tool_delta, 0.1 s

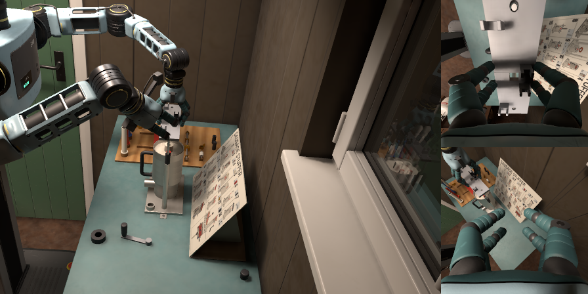R -72 545 850, 43 71 56, 79 0 -61, 28, tips 19 -22 131, 19 22 131, -19 22 131, -19 -23 131. L -75 747 1212, 0 100 0, 100 0 4, 59, tips 19 37 130, 19 -38 131, -19 -38 131, -19 37 131. Base. Camera 1870, 7 57 82, 99 -13 0

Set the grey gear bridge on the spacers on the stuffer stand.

R500500500500500500501i500500500m500501500r500500500 L500500501500500500485t500466490i500553476m500553475r500449477 B500500500
